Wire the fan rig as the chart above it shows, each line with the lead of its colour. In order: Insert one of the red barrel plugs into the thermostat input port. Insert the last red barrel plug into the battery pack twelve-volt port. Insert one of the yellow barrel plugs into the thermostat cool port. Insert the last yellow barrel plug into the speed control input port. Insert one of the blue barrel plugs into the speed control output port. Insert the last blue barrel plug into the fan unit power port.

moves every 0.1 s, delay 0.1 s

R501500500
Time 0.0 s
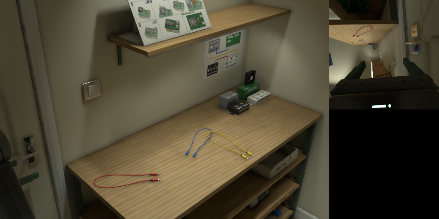C528 R373698508551525583415497553110e393617422

R504500502
R510501506500500500491
R520502513499502501500
R530505519498504501478
R539507525496508501500
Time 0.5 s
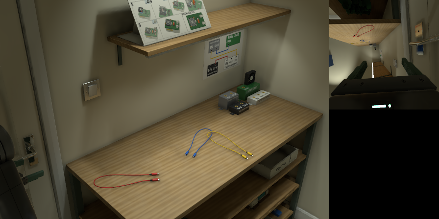C528 R379699513552526581416497555091e394617424

R546509528493512502473
R550510529492515504500
R551511528491517505474
R551512527490518507500
R550513527491518508492
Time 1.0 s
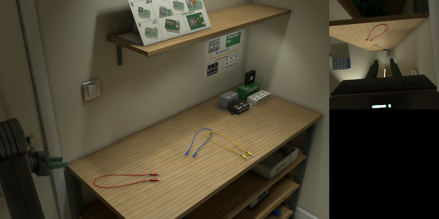C528 R405704529569540560434502575032e399619435

R550513527492517509500
R550514526492516510500
R550514525493515510500
R549514526494514511500
R548515526496514512500
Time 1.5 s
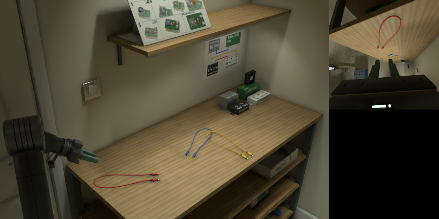C528 R435713546573563527462505592025e407627455

R548516525498513512500
R549518524499512511500
R549519524500511511500
R546520522501509510500
R543520519501506507500
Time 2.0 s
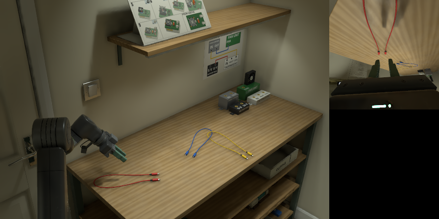C528 R462724560562578510483501598025e420638472

R537520515501503503500
R529519511501501501500
R520515506
R512510503
R506506501
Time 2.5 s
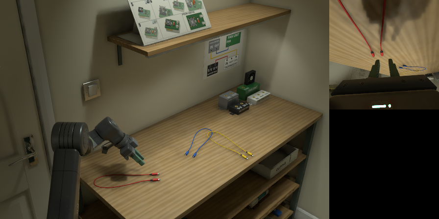C528 R476734566559580509486500599025e427646480

hold
R501500499
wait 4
R500499498
R500498498
R500498498
hold
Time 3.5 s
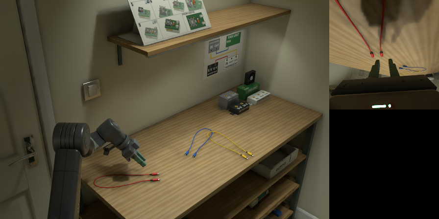C528 R477734566560580509485500599025e428646480

hold
R501500499
R504504498
R508510497500501501500
R513516497
R516520497500501500500
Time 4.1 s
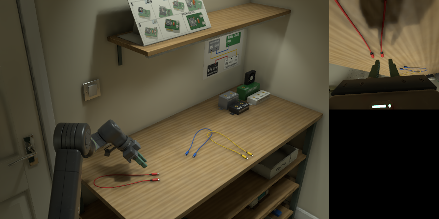C528 R480738566559580508486500599025e430648482

R515520497
R514517498
R512514499
R509511499
R505506499
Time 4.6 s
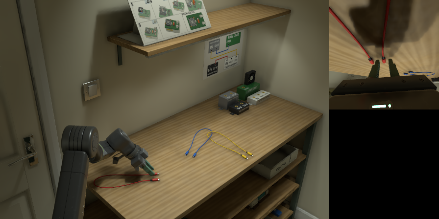C528 R487748565559580508487500599025e434653485

R503503499
hold
R501500499
R500500499500500500475
hold
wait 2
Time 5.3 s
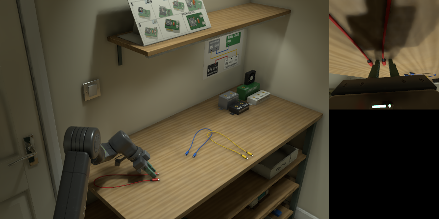C528 R488749565559580508487500599025e434653486

hold
hold
hold
hold
R500493499
R500483498
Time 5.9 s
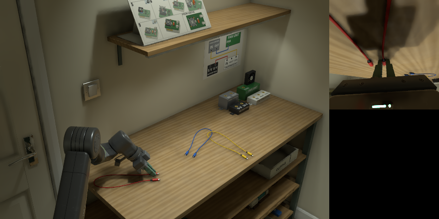C528 R488749565559580508487500599010e434653486

R500468497502502501500
R500455495503504501500
R499446491507509503500
R498443487513516505500
R498446483517522506500
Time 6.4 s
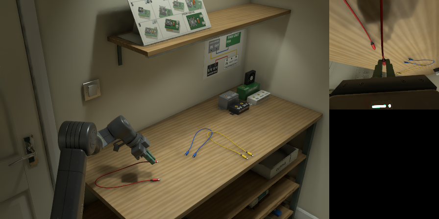C528 R488724562557582509502488599010e433640474

R498451480519525507500
R497455478520526508500
R497457475521526508500
R497459472520526508500
R498460469520526509500
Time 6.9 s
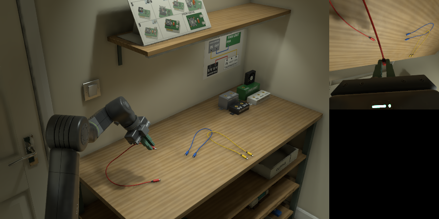C528 R486701551551585515546459579010e433628459

R498463467521525510500
R498464464521525510500
R499466462520525510500
R500467461520525511500
R501468460520525511500
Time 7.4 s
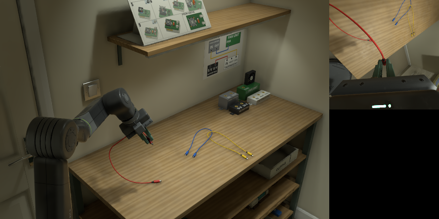C528 R486681532544586526582450527010e431615433

R502469459520524512500
R504469459520523512500
R507468460520523512500
R511466462521522513500
R515465463520521513500
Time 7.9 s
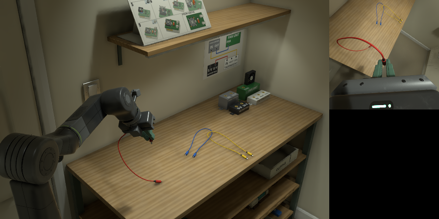C528 R489664509539582541591472470010e427609405

R520463467517518511500
R523462472513514509500
R522466479509509506500
R518471486505504503500
R511479493502502501500
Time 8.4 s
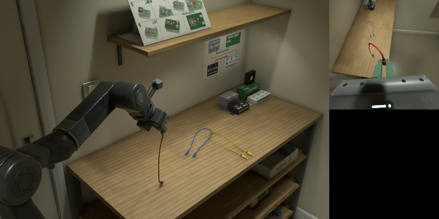C528 R500644494537577553582500443010e422609391

R506487497
R502493500
R500496500
hold
hold
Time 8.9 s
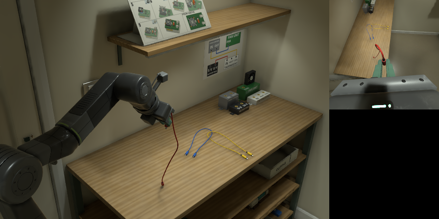C528 R502638493537576553581501442010e422609392

hold
hold
hold
R499501501
hold
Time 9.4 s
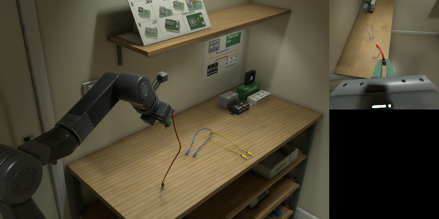C528 R502639493537576553581501442010e422609392

hold
hold
hold
hold
hold
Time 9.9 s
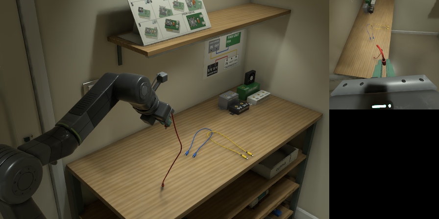C528 R502639493537576553581501442010e422609392

R500485500
R500470500
R500460500
R500455500
R499452500
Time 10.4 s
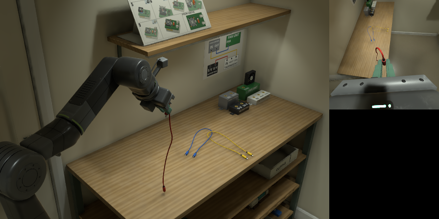C528 R502622493537576553581501442010e424609396

R499455500
R500469500
R500483500
R500492500
hold
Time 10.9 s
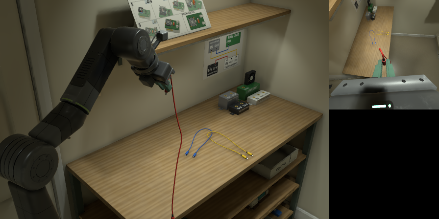C528 R502608493537576553581501442010e427609402

hold
hold
hold
hold
hold
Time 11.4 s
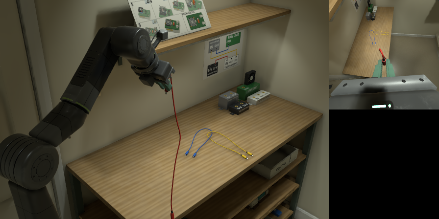C528 R502608493537576553581501442010e427609402

hold
hold
hold
hold
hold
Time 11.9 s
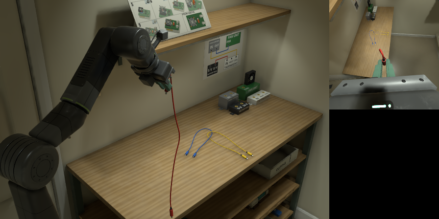C528 R502608493537576553581501442010e427609402

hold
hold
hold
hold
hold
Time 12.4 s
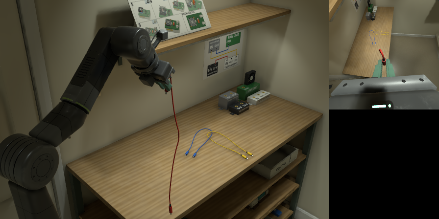C528 R502608493537576553581501442010e427609402

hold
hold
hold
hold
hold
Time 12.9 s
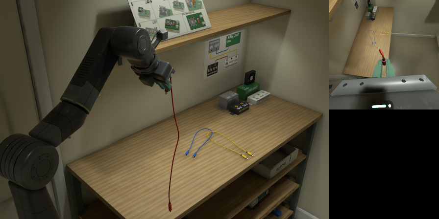C528 R502608493537576553581501442010e427609402

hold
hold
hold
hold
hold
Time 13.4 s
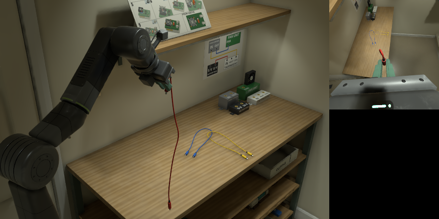C528 R502608493537576553581501442010e427609402

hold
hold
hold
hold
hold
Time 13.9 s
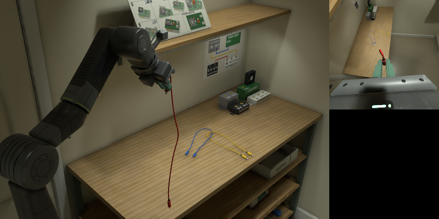C528 R502608493537576553581501442010e427609402

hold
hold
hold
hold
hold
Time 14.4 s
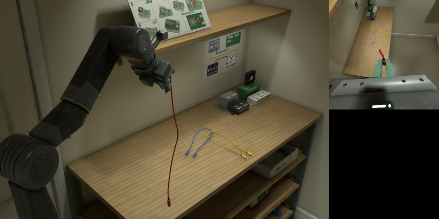C528 R502608493537576553581501442010e427609402

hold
B501498501
B502495503
B503491505
B505487507
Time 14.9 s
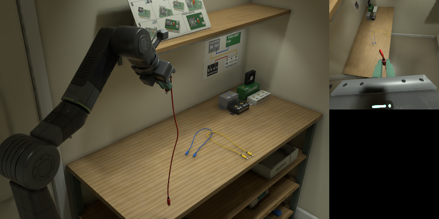C528 R503608494537576553582500442010e428609402

B506483508
B508480510
B509477512
R500500500 B510474514
B511471515
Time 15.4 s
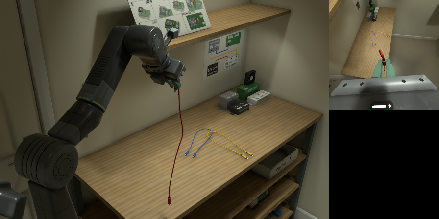C528 R510608497535576554584500445010e438609402

B513468517
B514465519
B515461521
B517458522
B518456523
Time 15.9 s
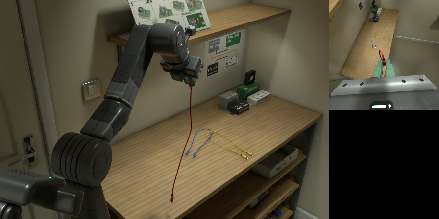C528 R523608504531576557588500452010e457609404

B519454525
B520451526
B521448527
B521446528
B522444530
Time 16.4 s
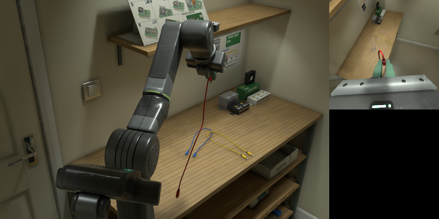C528 R542608516524576560592501462010e490609411

B524442531
B525440532
B525439533
B525438533
B526436534
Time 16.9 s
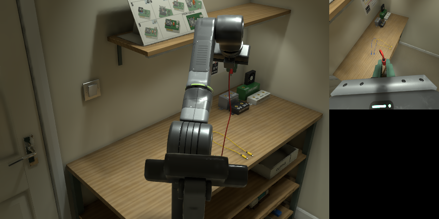C528 R561608533517576562596501474010e522609421

B527435535
B528434535
B528433535
B528432536
B528432537
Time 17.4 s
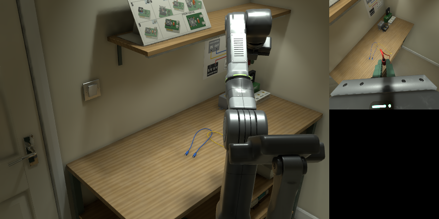C528 R577608552509576564599501486010e550609434

B528432537
B528431536
B528431536
B528432537
B528433536
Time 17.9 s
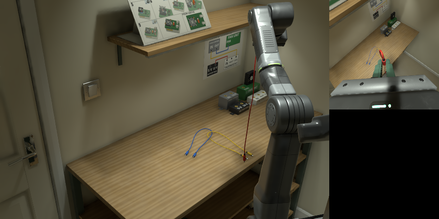C528 R595608578499576565600501502010e589609460

B528433536
B528433535
B527434535
B526436534
B526437534
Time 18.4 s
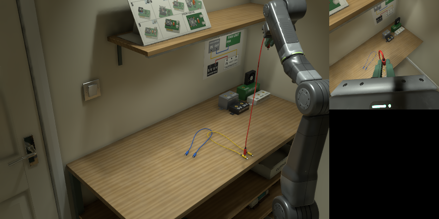C528 R606608600491576564599501514010e612609480

B525439533
B524440532
B524442531
B523444530
B522446528
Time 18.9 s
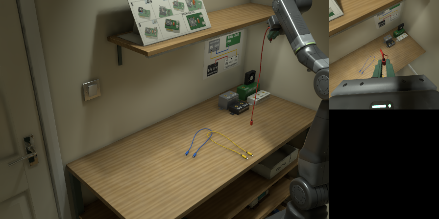C528 R614608624483576562597501526010e635609506

B521448527
B520450526
B519453525
B518456524
B517459522
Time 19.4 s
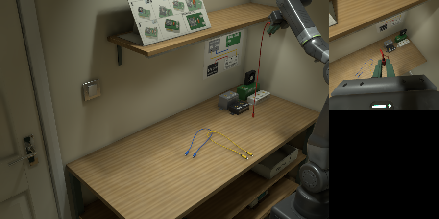C528 R618608644476576560593501536010e652609530

B515461520
B514464519
B513467518
B512470516
B510473514
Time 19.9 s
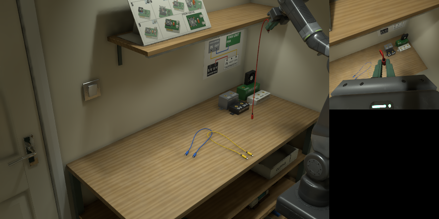C528 R620608659472576558590501543010e662609548

B509477512
B507481510
B506484509
B505487507
B504490505
